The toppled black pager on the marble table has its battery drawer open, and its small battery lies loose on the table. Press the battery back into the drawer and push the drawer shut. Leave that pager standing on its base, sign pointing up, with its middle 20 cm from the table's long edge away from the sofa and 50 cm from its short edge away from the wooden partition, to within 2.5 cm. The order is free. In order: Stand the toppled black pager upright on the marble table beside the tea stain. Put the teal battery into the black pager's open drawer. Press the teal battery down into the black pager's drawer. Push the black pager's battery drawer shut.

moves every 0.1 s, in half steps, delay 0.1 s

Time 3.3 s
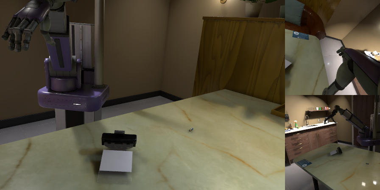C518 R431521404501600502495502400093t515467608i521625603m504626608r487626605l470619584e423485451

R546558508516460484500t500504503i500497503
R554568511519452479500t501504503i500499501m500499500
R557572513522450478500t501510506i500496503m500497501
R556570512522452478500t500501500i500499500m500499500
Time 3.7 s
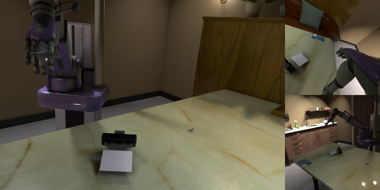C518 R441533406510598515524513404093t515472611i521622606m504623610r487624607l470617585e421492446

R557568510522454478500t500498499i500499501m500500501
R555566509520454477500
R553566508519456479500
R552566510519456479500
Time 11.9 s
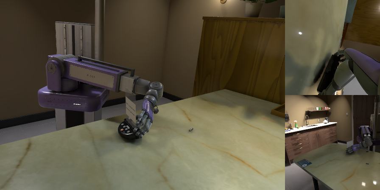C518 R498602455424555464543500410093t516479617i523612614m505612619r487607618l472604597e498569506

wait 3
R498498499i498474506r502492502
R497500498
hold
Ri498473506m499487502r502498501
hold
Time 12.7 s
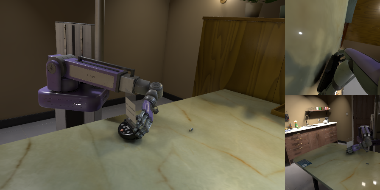C518 R498602455424555464543500410093t516479617i523612614m505612619r487607618l472604597e498569506

hold
R500498500499500502500r503491503
R500500500498500503500
R503502499498500503500r503493502
R503502499496500502500r503496501
R504502500495500504500
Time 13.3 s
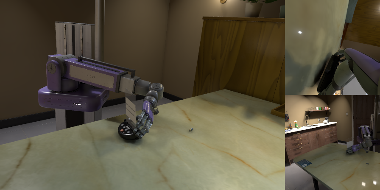C518 R498603455423553464543500410093t517479617i522612614m505611619r487606619l472604597e499570506

R503502499495500504500r503494502
R503504499498500503500
R500506500499500502500
R500508500r503495501
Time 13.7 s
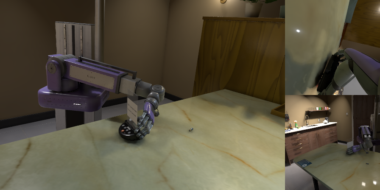C518 R499603455422550463543499410093t517479617i522612614m505612619r487607619l472604597e500572506

R500508500
R498508499
R497508501i498473506r503492502
Rt497525505i498472506r503493502l499501499
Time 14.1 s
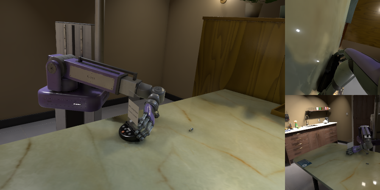C518 R499605455422550462543498410093t516479617i522612614m504612619r487607618l472604597e501574506

R497506501
R498498499t498525506r505498501
Rr505493502l500499500
hold
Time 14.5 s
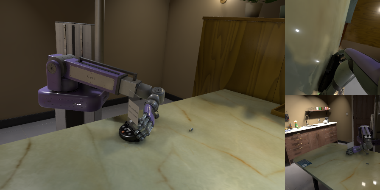C518 R499605455422550462543498410093t515480617i521612614m503612618r486607618l471605596e501574506

hold
Rr504492502l500499501
hold
Rt499515505i499485505m499493502r502496501
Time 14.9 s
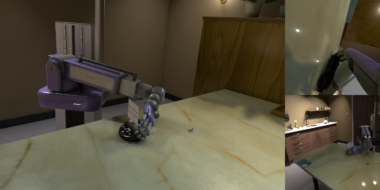C518 R499605455422550462543498410093t516479617i522612614m504612618r487607618l472604597e501574506

R497500501t500501500i500499500m500499500r501500500l500501499
Rt499500500i500501500m500501500r500501500
Rt498499499i500500499m500501499r500501500
Rt497499499i500499500r501500500l500501499
Rt499498499i500499500m500500499r501501499l500502499
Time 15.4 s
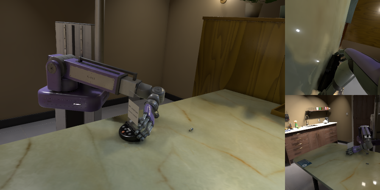C518 R499605455422550462543498410093t517478617i522616612m504615618r486609618l472605596e501574506

Rt497496497i500503497m500503496r501504498l500504497
Rt498492495i499508494m500507494r502511492l499510492
Rt498495491i499509492m500509493r502511491l499509491
Rt500498495i499504497m500505497r501511492
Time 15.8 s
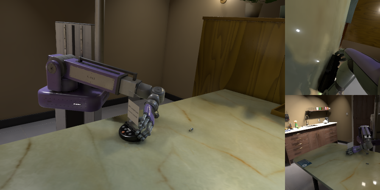C518 R499605455422550462543499410093t514473614i522618609m504617614r487614615l471610592e501574506

Rt502501498i500499500r500505496l500503496
Rt504501501i500498502m500500501
Rl500501499
Rt501500501
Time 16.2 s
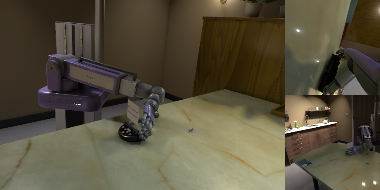C518 R499605455422550462543499410093t514471610i521622606m504623611r488623607l471617586e501574506

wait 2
R502496501
R510488506
R520474509
R530456515
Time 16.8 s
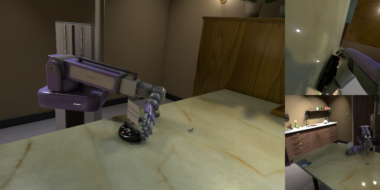C518 R500604455422550462543499410093t515472611i521622607m504623611r488623607l471617585e502573507

R532444516
R529444514
R520458509
R509478505
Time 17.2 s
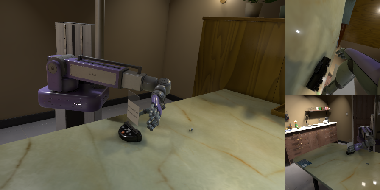C518 R507594458422550462543499410093t515471611i521622607m504623611r488623607l471617585e507565509

hold
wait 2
Ri500499501m500499500
Rt500503504i498496504m500486505r500494504l500499501
Rt501509508i496489508m500453505r499472509l500485512
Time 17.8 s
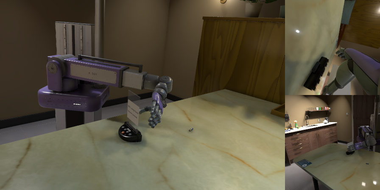C518 R507593459422550462543499410093t515472611i521621607m504623611r488623607l471617585e508563509

Rt500515510i495485510m501427489r501429498l504453518
Rt502514507i496486508m502432477r503419475l508428500
Rt500510503m501460475r503439463l510432476
Rt501504501r502473471l507459472
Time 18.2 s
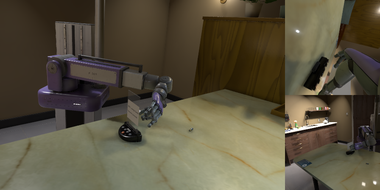C518 R507593459422550462543499410081t516485621i517607617m505554607r488559610l475574603e508563509

Rt500502500m501494492r501494490l504486482
Rt499501500m501496493r501499497l502498493
R500498500502498501500t499504500i500497501r501499496l502499494
R506496501504492500500t499507500i500494502m500499497l502499495
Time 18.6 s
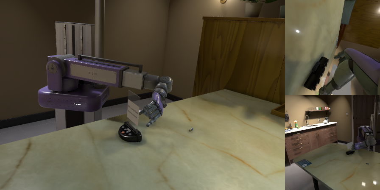C518 R507593459422550462543499410065t516490622i516604618m506538590r491533582l480534576e508563509

R515494506507484500500t499509500i499491503
R528492512511470502500t499510500i499490503
R538492515515458502500t500510499i500490502
R546490520518448501500t500510500i500490502
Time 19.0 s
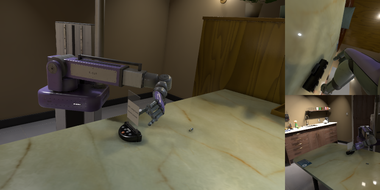C518 R510592460426551457552503414051t515499622i515595621m506536587r491532578l481533571e507561511

R549492519519444499500t500510499i500489501
R551494520519442499500t500509500i500491501
R550496518517440498500t500507500i500493500
R548500517517440498500t500505500i500494500
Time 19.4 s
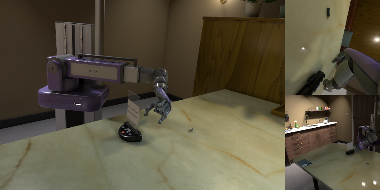C518 R521591463444557440578513439033t515511622i515582623m506536587r491532578l482533571e502556514

R547504516517440498500t500505500i500497500
R547504516517440498500t500497500i500497500
R548504514517440498500t501509498i501485498m500499497r500499497l501499498
R546504513516442496500t500498500i500499500m500499500r500499500l501500500
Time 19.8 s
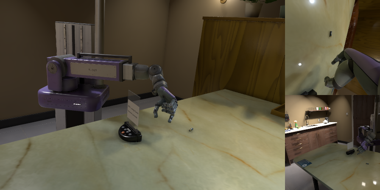C518 R532592466470564429595518476025t515516622i515577623m506536587r491532578l482533571e496553513

R548504514515444495500t500502500m500500501
R548504514515444495500t500501500i500501500m500500501r500500501
R549506515514444496500t500501500i500503500
R550508513512442495500
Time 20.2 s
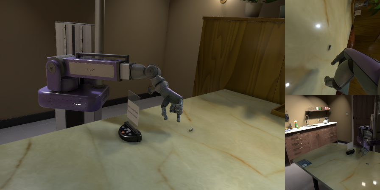C518 R542593468498571430598516514022t515518622i516574623m506536587r492531578l482532570e493552506

R552512514512442495500i499504500
R555516513510442494500
R553518512510444494500
R549520512508450493500
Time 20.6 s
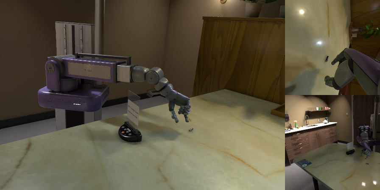C518 R553596472525576440585512550022t515519622i515576623m506536586r492531578l482532570e496553496

R538516510507458492500
R526512506504470493500
R514506504503482495500
hold
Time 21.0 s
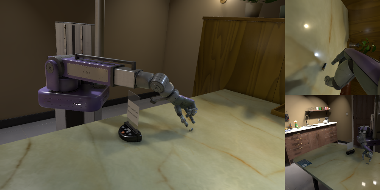C518 R562599474543576452568507573022t515519622i515576623m506536586r492531578l482532570e501557488

hold
hold
hold
R500502500
R499506502
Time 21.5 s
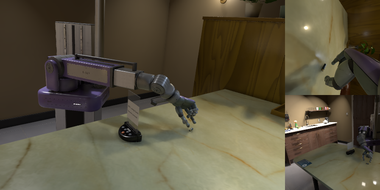C518 R563600474546576454566505575022t515519622i515576623m506536586r492531578l482532570e502557486

R499508502502498501500
R499510502
R499510502500498500500
R501510503500498500500
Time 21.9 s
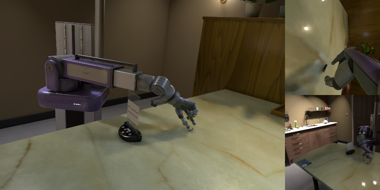C518 R563602474546577455565505576022t515519622i515576623m506536586r492531578l482532570e502559486

R501510503
R499510502500498500500
R499510502
R497508501
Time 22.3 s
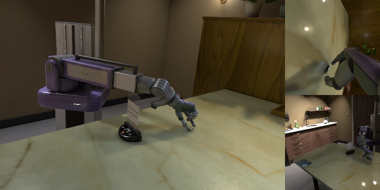C518 R564604475546577456564505576022t515519622i515576623m506536586r492531578l482532570e502561486

R500510500
R498510499
R498510499
R497508501
